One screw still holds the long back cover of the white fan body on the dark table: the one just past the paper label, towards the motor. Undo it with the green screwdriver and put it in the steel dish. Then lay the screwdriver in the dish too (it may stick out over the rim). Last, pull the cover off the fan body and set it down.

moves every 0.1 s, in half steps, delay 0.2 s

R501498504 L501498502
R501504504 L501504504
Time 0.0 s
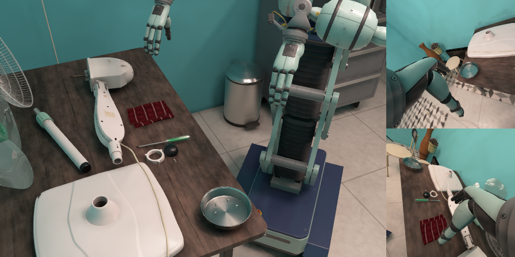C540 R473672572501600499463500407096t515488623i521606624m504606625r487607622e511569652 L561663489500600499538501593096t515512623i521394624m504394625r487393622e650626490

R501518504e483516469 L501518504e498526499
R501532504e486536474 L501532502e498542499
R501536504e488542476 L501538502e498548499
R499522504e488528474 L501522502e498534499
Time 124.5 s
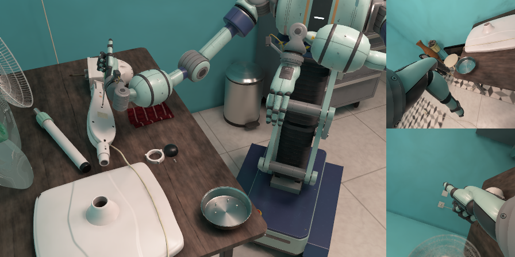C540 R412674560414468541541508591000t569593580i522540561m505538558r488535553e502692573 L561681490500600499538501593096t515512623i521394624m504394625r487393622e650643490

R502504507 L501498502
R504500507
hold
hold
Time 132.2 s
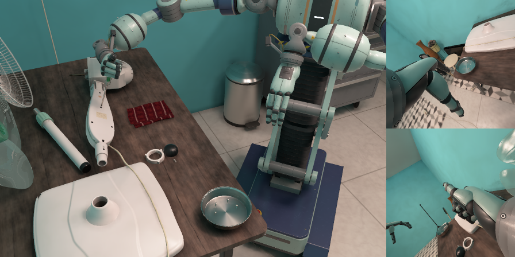C540 R445683543583514446451471418000t568593580i522539561m505538558r488535552e479663635 L561680490500600499538501593096t515512623i521394624m504394625r487393622e650643490

R487490488483552495500
R486490492484550498500
R485488494484550498500
R484488492484550498500
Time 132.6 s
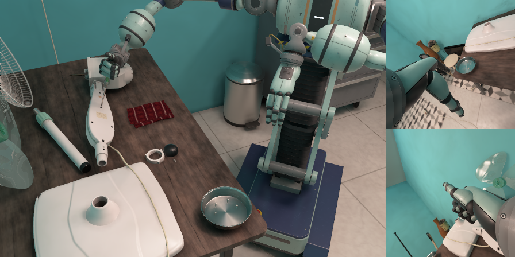C540 R440681538557503418424464446000t568593580i522539561m505538558r488535552e480652643 L561681489500600499538501593096t515512623i521394624m504394625r487393622e650643490

R479488492482550497500
R476488498480556497500
R471488501480560497500e502570492
R470488503480564497500e508598494
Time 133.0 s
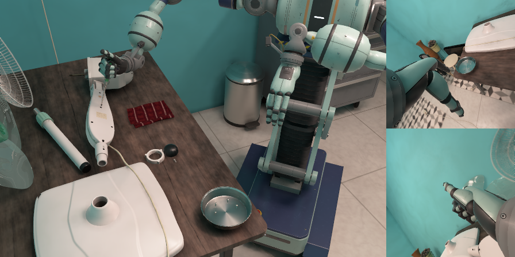C540 R434679535522491403409461483000t568593580i522539561m505538558r488535552e480648644 L561681490500600499538501593096t515512623i521394624m504394625r487393622e650643490

R464488511476574496500
R458486520472588495500
R457484528469598494500
R460488535467602493500
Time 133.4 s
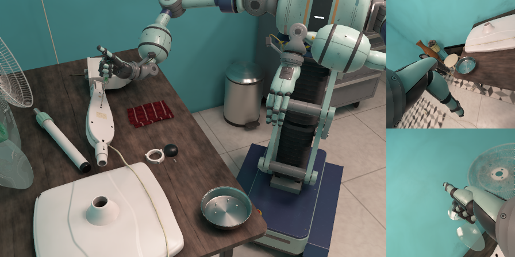C540 R424676536471475408414466537000t568593580i522539561m505538558r488535552e481662643 L561681490500600499538501593096t515512623i521394624m504394625r487393622e650643490

R467490541469602494500e543620336
R476492545471600492500e537568319
R486492544473588493500e531526328
R494496538479574494500e526498347
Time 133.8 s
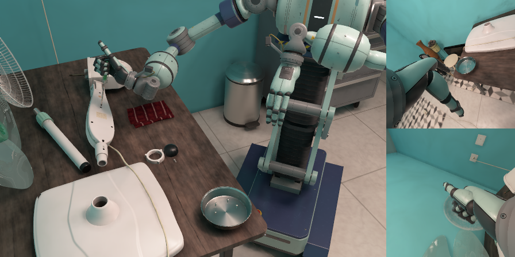C540 R413673546416462461463486592000t568593580i522539561m505538558r488535552e489693623 L561681489500600499538501593096t515512623i521394624m504394625r487393622e650643490

R499494537483564495500e524480360
R501496537483560495500e528466363
R503500534485550496500e523454372
R506504526488540497500e519436389
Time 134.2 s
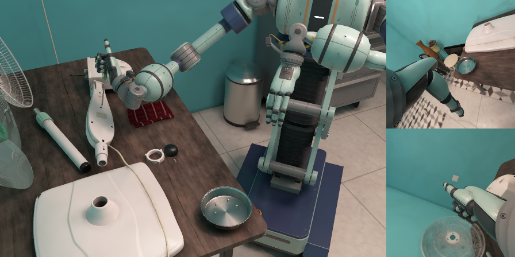C540 R411673556408464516516502599000t568593580i522539561m505538558r488535552e494695595 L561681490500600499538501593096t515512623i521394624m504394625r487393622e650643490

R508502519494526498500e512438416
R507502512e504458445
R503504511499502498500
R503502511
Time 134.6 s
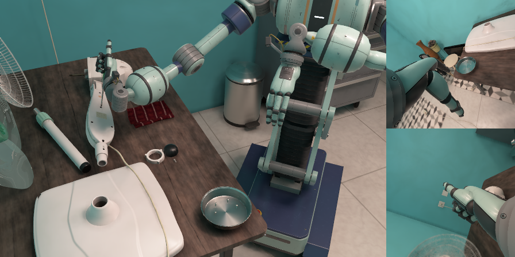C540 R411675560415468541541508591000t568593580i522539561m505538558r488535552e497687577 L561681489500600499538501593096t515512623i521394624m504394625r487393622e650643490

R506500510
hold
hold
R506496510
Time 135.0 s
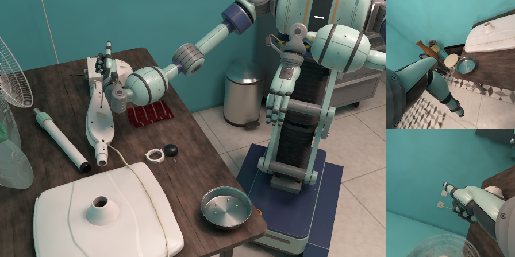C540 R411676560415469542541508591000t568593580i522539561m505538558r488535552e497687576 L561681489500600499538501593096t515512623i521394624m504394625r487393622e650643490

R504494509499502502500
hold
R508496508500500500500
R508500510
R508500510
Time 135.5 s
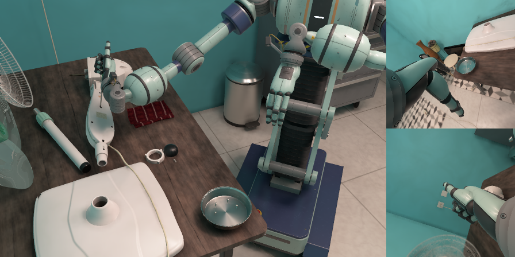C540 R410676560415468542542508590000t568593580i522539561m505538558r488535552e497685575 L561681490500600499538501593096t515512623i521394624m504394625r487393622e650643490

hold
hold
hold
hold
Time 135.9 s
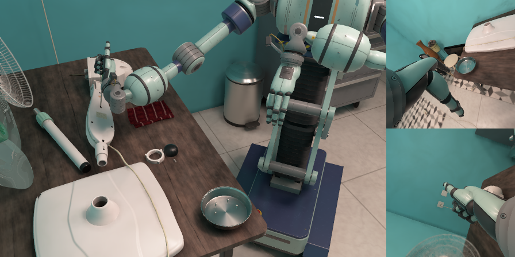C540 R410676560415469542542508591000t568593580i522539561m505538558r488535552e497684574 L561681490500600499538501593096t515512623i521394624m504394625r487393622e650643490

R512498511
hold
R510500511
hold
hold
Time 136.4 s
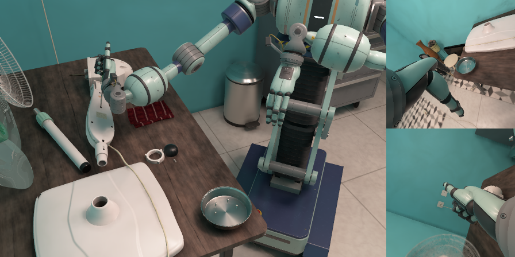C540 R410676560415469542542508591000t568593580i522539561m505538558r488535552e497685574 L561681489500600499538501593096t515512623i521394624m504394625r487393622e650643490

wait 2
R509500513
R509502513
R510504511499500502500
R509506506501492502500
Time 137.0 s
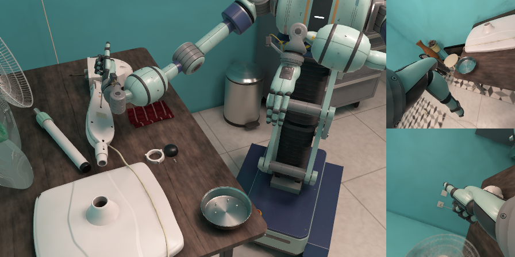C540 R410676560415469542542508591000t568593580i522539561m505538558r488535552e497684574 L561681490500600499538501593096t515512623i521394624m504394625r487393622e650643490

R508506502503484503500
R507506498507476504500
R505506487511466505500
R505506481513456505500
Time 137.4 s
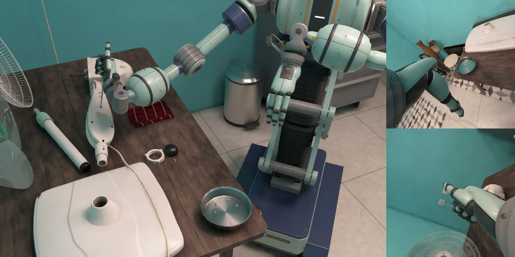C540 R410676559412468536536507593000t568593580i522539561m505538558r488535552e497689578 L562680490500600499538501593096t515512623i521394624m504394625r487393622e650643490

R507508475515448506500
R509508473517444507500e499534574
R511510472519440507500
R513510473519440507500
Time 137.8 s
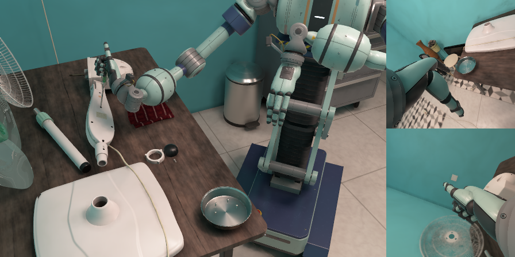C540 R411676553407463505506500600000t568593580i522539561m505538558r488535552e498701593 L562681490500600499538501593096t515512623i521394624m504394625r487393622e650643490

R517512474517440505500
R517514474518440503500
R519516476518440503500e480470577
R522516481518440503500
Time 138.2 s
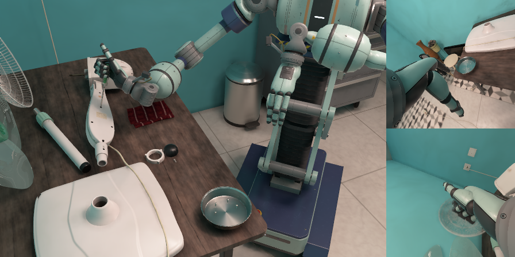C540 R414676545417461461464485592000t569593580i522539560m505538558r488535552e496703615 L562680490500600499538501593096t515512623i521394624m504394625r487393622e650643490

R525518484516440502500
R526518486516440502500
R527520491516440500500
R528520495516440500500e474426535
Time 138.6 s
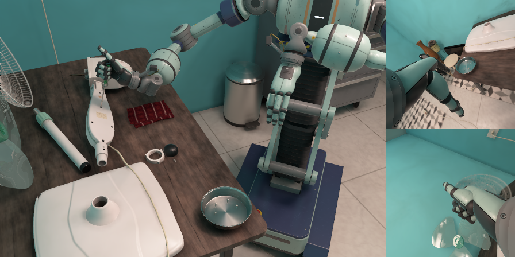C540 R419677538443468424429472565000t569593580i522539560m505538558r488535552e491693635 L561680490500600499538501593096t515512623i521394624m504394625r487393622e650643490

R529518499516440500500
R530518506515440500500
R529516510515442500500e482434497
R527514513513446497500e485452486
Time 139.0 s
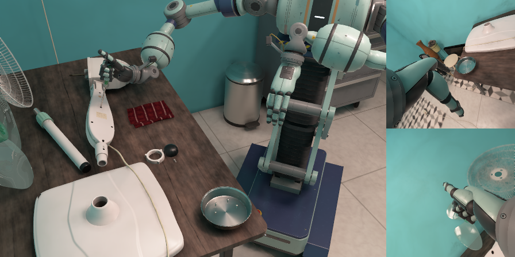C540 R427680534483480403411462524000t569593580i522539561m505538558r488535552e485672646 L562680490500600499538501593096t515512623i521394624m504394625r487393622e650643490

R525512517511450497500
R522510518509454496500
R520510520509460496500
R520510520507466498500
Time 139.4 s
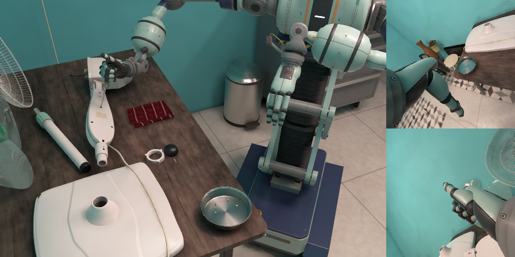C540 R434682534522494403410460483000t569593580i522539561m505538558r488535552e480653644 L562680489500600499538501593096t515512623i521394624m504394625r487393622e650643490

R518508519505468497500
R516508519505470497500
R518510519507470498500
R518510519507470498500
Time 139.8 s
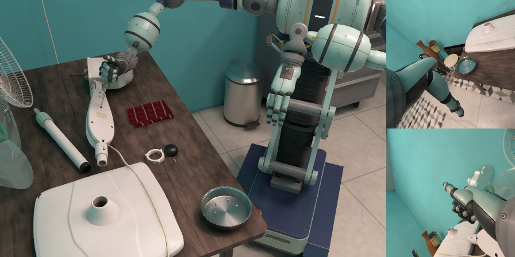C540 R438684536545502411418462458000t569593580i522539561m505538558r488535552e480653644 L562680490500600499538501593096t515512623i521394624m504394625r487393622e650643490

R516510519507470498500
R516510519507470498500
R515510521507468498500
R515510521507468498500
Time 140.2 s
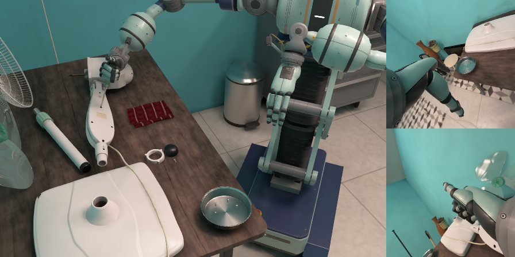C540 R441685538562508422429465439000t569593580i522539561m505538558r488535552e480657643 L562680490500600499538501593096t515512623i521394624m504394625r487393622e650643490

R516512519507470498500
R516514517507470498500
R518522517509470498500
R521528516509470496500
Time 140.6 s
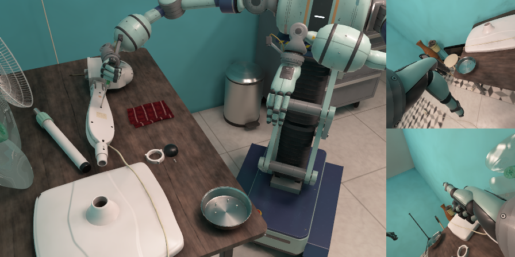C540 R444686541577514438444469423000t569593580i522539561m505538558r488535552e480663639 L562680490500600499538501593096t515512623i521394624m504394625r487393622e650643490

R526536513510468494500
R531544508508468492500
R515526512507474489500
R489498520506480485500
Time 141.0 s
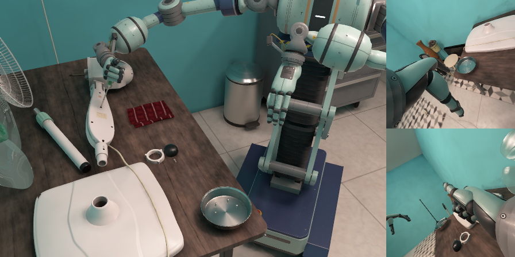C540 R448689545587521456462473411000t569593580i522539561m505538558r488535552e480668632 L562680490500600499538501593096t515512623i521394624m504394625r487393622e650643490

R483488518501486482500
R495494511
hold
hold
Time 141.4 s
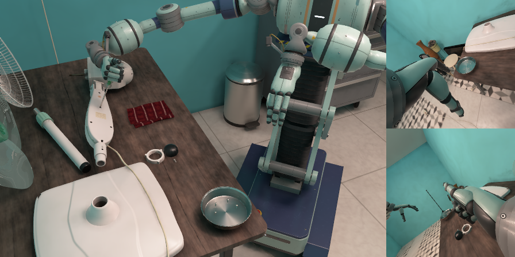C540 R447688547593523470475478406000t568593580i522539561m505538558r488535552e479669622 L561681489500600499538501593096t515512623i521394624m504394625r487393622e650643490

R503494505500500494500
R500486500
R506484502
R512482503499504498500
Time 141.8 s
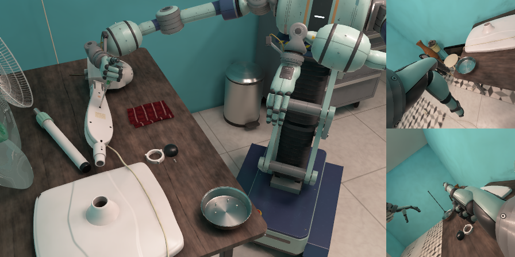C540 R446688548593521470475478406000t568594580i522539561m505538558r488535552e479670620 L561680490500600499538501593096t515512623i521394624m504394625r487393622e650643490

R506484500492520498500
R500486492488536499500e500482562
R495490486484546498500e502464565
R490492485485552496500
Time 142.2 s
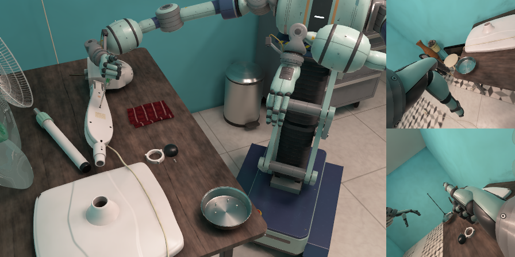C540 R446684546592518465469477408000t568594580i522539561m505538558r488535552e479668626 L561681489500600499538501593096t515512623i521394624m504394625r487393622e650643490

R488492482483554495500
R488490484482554497500
R487490488484552498500
R484490492484552498500
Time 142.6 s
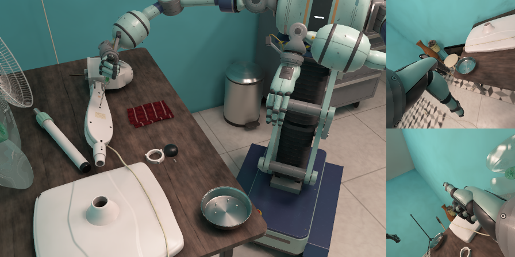C540 R443682540573510432438468428000t568594580i522539561m505538558r488535552e480657641 L561680489500600499538501593096t515512623i521394624m504394625r487393622e650643490

R481490493482550497500
R480490491484550498500
R479490492484552498500
R476488498482556497500
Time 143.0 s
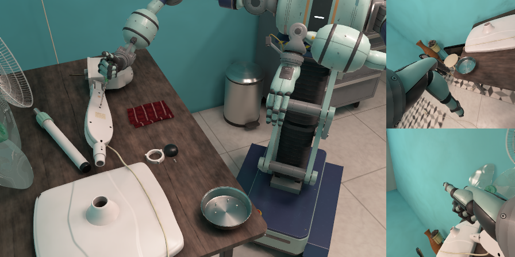C540 R437680536542499409416463461000t568594580i522539561m505538558r488535552e480649644 L561681490500600499538501593096t515512623i521394624m504394625r487393622e650643490

R473488501480560497500e501570488
R470486503478562496500
R461488515474576495500
R455482521470592496500
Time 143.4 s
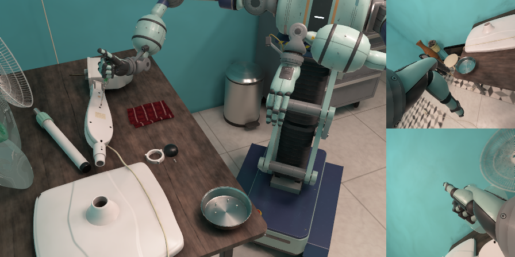C540 R430677534502485401407462504000t568594580i522539561m505538558r488535552e480653643 L561681490500600499538501593096t515512623i521394624m504394625r487393622e650643490

R457486530469602494500
R461488537467604493500
R470492542469600494500e541614337
R476492543470596494500e536564323
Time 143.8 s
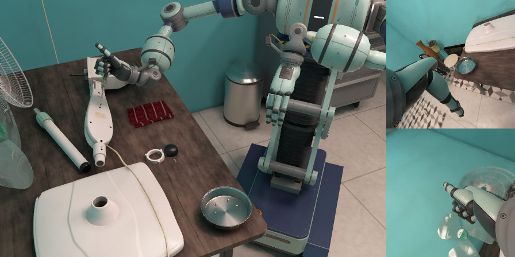C540 R418674539442467425430473566000t568594580i522539561m505538558r488535552e483679635 L561681490500600499538501593096t515512623i521394624m504394625r487393622e650643490

R485492542474584495500e531526334
R497494536479568494500e530504355
R501496535483558495500e531490367
R501498535485554496500e531474366
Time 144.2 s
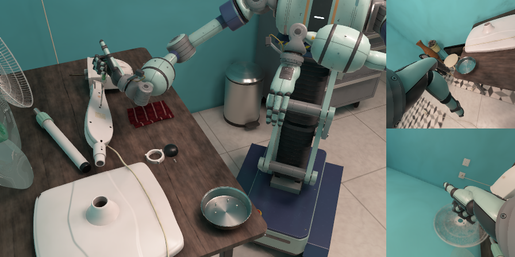C540 R411673550408462488489494599000t568594580i522539561m505538558r488535552e490694606 L561681489500600499538501593096t515512623i521394624m504394625r487393622e650643490

R503500530486546496500e528458377
R507502522490536497500
R509502521492530498500
R509500519494520498500
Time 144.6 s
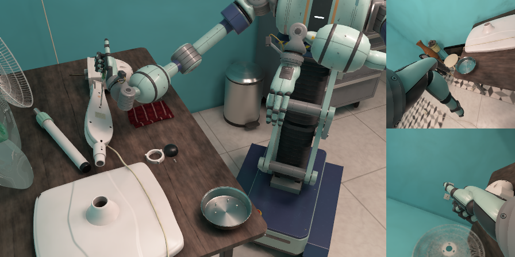C540 R410674558411466529529505596000t568594580i522539561m505538558r488535552e495691584 L561681489500600499538501593096t515512623i521394624m504394625r487393622e650643490

R509500515
R507502512
R505500512
R508498510
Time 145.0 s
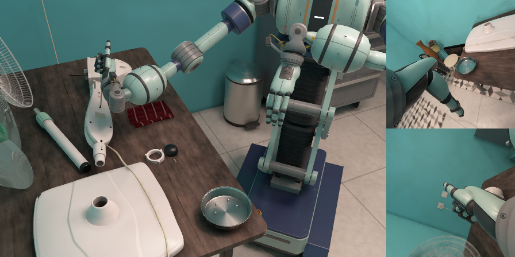C540 R410675560416468543543508590000t568594580i522539561m505538558r488535552e496683575 L561681489500600499538501593096t515512623i521394624m504394625r487393622e650643490

hold
hold
hold
hold
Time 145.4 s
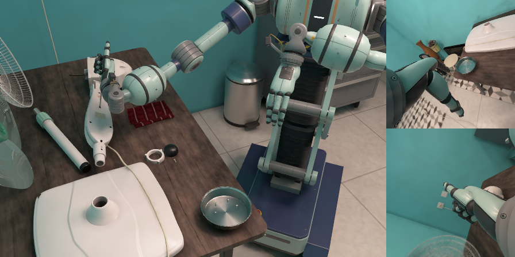C540 R410676560416468543543508590000t568594580i522539561m505538558r488535552e496682574 L561681489500600499538501593096t515512623i521394624m504394625r487393622e650643490

R511496513
hold
R509496513
R509498513
R512500511
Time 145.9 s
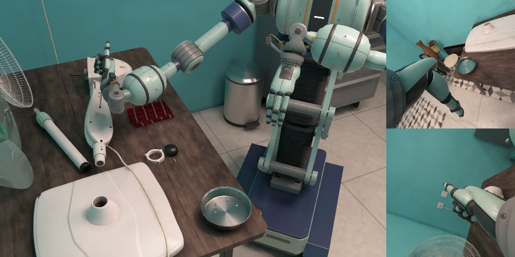C540 R410676560416468543543508590000t568594580i522539561m505538558r488535552e496683574 L561681489500600499538501593096t515512623i521394624m504394625r487393622e650643490

hold
hold
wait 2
R511498513
hold
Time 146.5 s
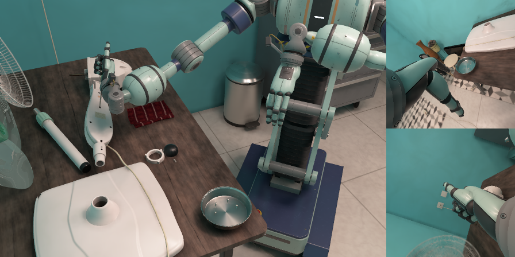C540 R409676560416468543543508590000t568594580i522539561m505538558r488535552e496682573 L561681490500600499538501593096t515512623i521394624m504394625r487393622e650643490

R512500511
R510504509500498500500
R507504504502490501500
R506504500506482502500
R505506497508476502500
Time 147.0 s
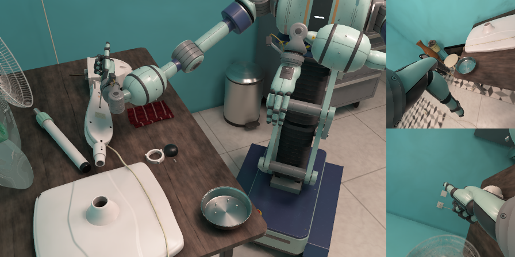C540 R409676560415469542542509590000t568594580i522539561m505538558r488535552e496682573 L562680490500600499538501593096t515512623i521394624m504394625r487393622e650643490

R504506491509468504500
R505506483511460505500
R504506478515454504500
R505506474517448505500
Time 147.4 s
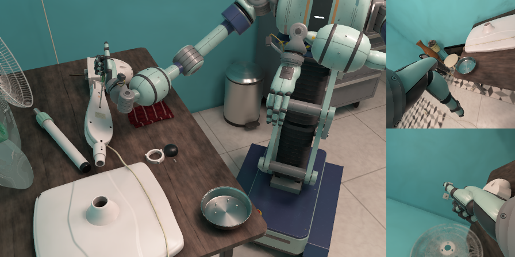C540 R409676556409465522522504597000t568594580i522539561m505538558r488534552e496693584 L561681490500600499538501593096t515512623i521394624m504394625r487393622e650643490

R510508471517444505500
R513508473517442507500
R515510473517442507500
R517512474517442505500
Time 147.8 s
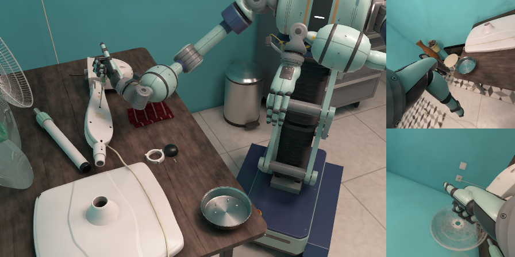C540 R410676549410461482484492598000t568594580i522539561m505538558r488535552e496701602 L561681490500600499538501593096t515512623i521394624m504394625r487393622e650643490

R519514476518444503500
R518514478516444502500e482470568
R522516481516442500500e477456564
R523516483516442500500e477450558
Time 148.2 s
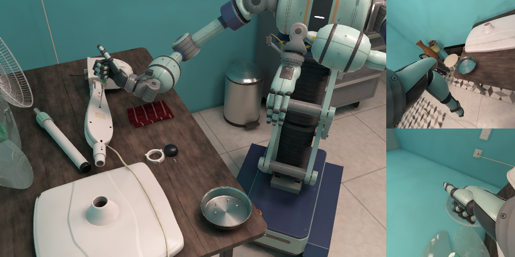C540 R415676541427464442447478582000t568594580i522539561m505538558r488535552e494700622 L561680490500600499538501593096t515512623i521394624m504394625r487393622e650643490

R526516488516442500500e479444550
R527518493516442500500e479440540
R528518497515444500500e480436528
R527518501515444500500
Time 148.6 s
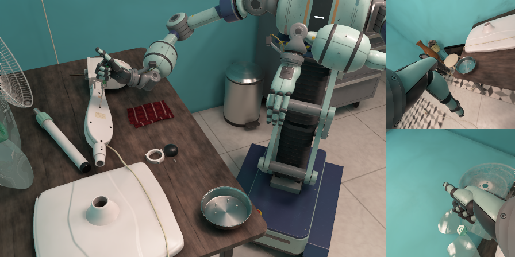C540 R421678535459473413419467548000t568594580i522539560m505538558r488535552e488686639 L561680490500600499538501593096t515512623i521394624m504394625r487393622e650643490

R527516507515444498500
R530516512515442498500
R529514514515442500500
R531514516517442498500
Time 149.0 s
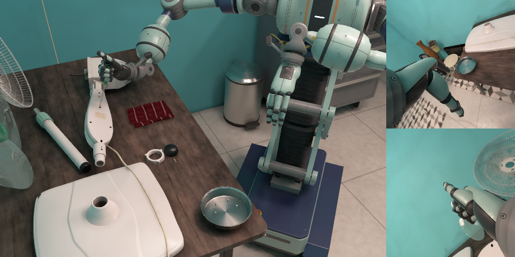C540 R429681533498486401408461507000t568594580i522539561m505538558r488535552e482665645 L561680490500600499538501593096t515512623i521394624m504394625r487393622e650643490

R526512517515450498500
R520510518509460496500
R514508516505474497500
R509506513
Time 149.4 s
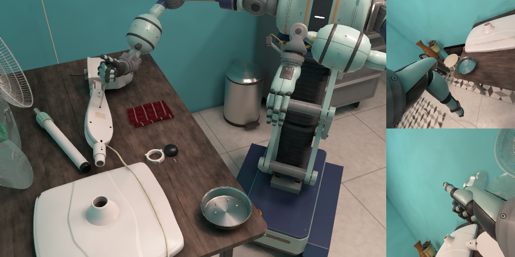C540 R436683534535498407414461468000t568594580i522539561m505538558r488535552e480653644 L561681490500600499538501593096t515512623i521394624m504394625r487393622e650643490

hold
hold
R505504512499496498500
R510506515501486496500
R516508519503476497500
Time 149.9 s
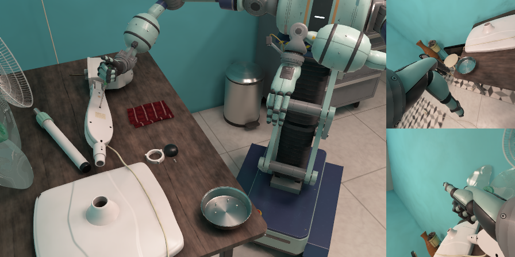C540 R437684535542501409416462461000t568594580i522539561m505538558r488535552e480654644 L562680490500600499538501593096t515512623i521394624m504394625r487393622e650643490

R518508519504472499500
R516508517507474498500
R511506513503482497500
R507506512
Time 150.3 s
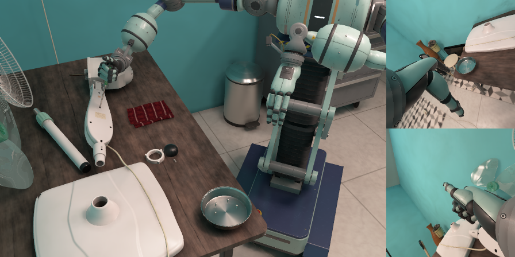C540 R439684536554505416422463449000t568594580i522539561m505538558r488535552e480656644 L561680490500600499538501593096t515512623i521394624m504394625r487393622e650643490

hold
hold
R509506513501488498500
R514508518505476497500
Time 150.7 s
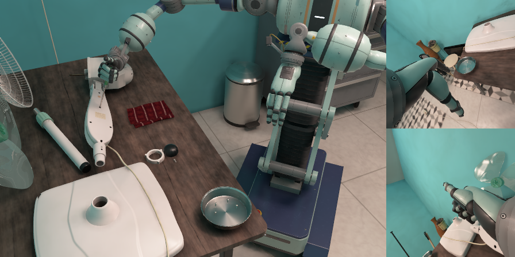C540 R440685537559507420426465442000t568594580i522539561m505538558r488535552e480657643 L562680490500600499538501593096t515512623i521394624m504394625r487393622e650643490

R516508519507472498500
R514508518507474498500
R511506513503482497500
hold
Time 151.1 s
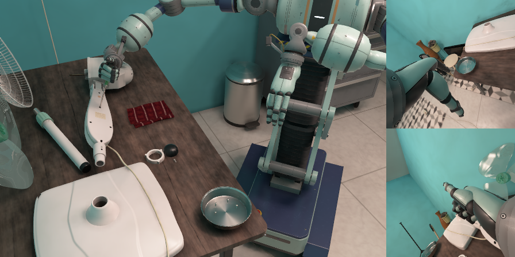C540 R442685539569511428434467432000t568594580i522539561m505538558r488535552e480660642 L561680490500600499538501593096t515512623i521394624m504394625r487393622e650643490

hold
hold
R507506512502488499500
R512508518505478497500
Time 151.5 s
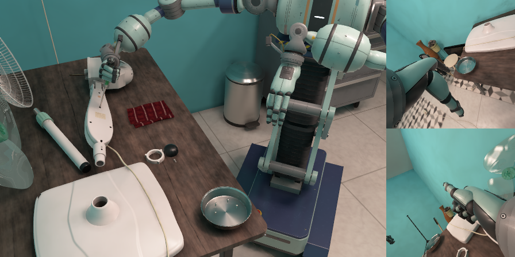C540 R443686540574512434440468427000t568594580i522539561m505538558r488535552e480662640 L561680490500600499538501593096t515512623i521394624m504394625r487393622e650643490

R512508518507472498500
R512508516507472498500
R510506511505482497500
hold
